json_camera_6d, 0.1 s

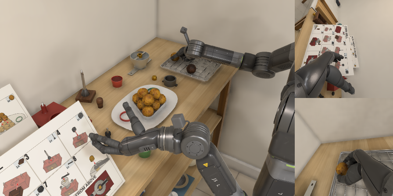R 147 -217 1495, -64 26 72, 63 -37 69, 26, tips 15 18 125, 15 75 126, 6 43 74, -10 40 66, -21 39 59. L -95 61 749, -70 -53 47, 69 -68 26, 96, tips 15 12 123, 21 -106 124, 4 -106 125, -13 -107 122, -28 -104 102. Base. Camera 772, -1 -80 -61
{"right": {"position": [0.147, -0.217, 1.495], "rotation": [-0.443, -0.894, -0.069, 0.630, -0.365, 0.686], "gripper": 0.026, "thumb": [0.015, 0.018, 0.125], "index": [0.015, 0.075, 0.126], "middle": [0.006, 0.043, 0.074], "ring": [-0.010, 0.040, 0.066], "little": [-0.021, 0.039, 0.059]}, "left": {"position": [-0.095, 0.061, 0.749], "rotation": [-0.180, -0.509, -0.842, 0.688, -0.677, 0.263], "gripper": 0.096, "thumb": [0.015, 0.012, 0.123], "index": [0.021, -0.106, 0.124], "middle": [0.004, -0.106, 0.125], "ring": [-0.013, -0.107, 0.122], "little": [-0.028, -0.104, 0.102]}, "base": [0.000, 0.000, 0.000]}

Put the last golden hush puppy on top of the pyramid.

{"right": {"position": [0.147, -0.216, 1.494], "rotation": [-0.443, -0.894, -0.068, 0.630, -0.365, 0.686], "gripper": 0.011, "thumb": [0.015, 0.019, 0.124], "index": [0.016, 0.070, 0.125], "middle": [0.006, 0.043, 0.074], "ring": [-0.010, 0.040, 0.065], "little": [-0.021, 0.039, 0.059]}, "left": {"position": [-0.095, 0.061, 0.749], "rotation": [-0.180, -0.508, -0.842, 0.687, -0.677, 0.262], "gripper": 0.096, "thumb": [0.015, 0.012, 0.123], "index": [0.021, -0.106, 0.124], "middle": [0.004, -0.106, 0.125], "ring": [-0.013, -0.107, 0.122], "little": [-0.028, -0.104, 0.102]}, "base": [0.000, 0.000, 0.000]}
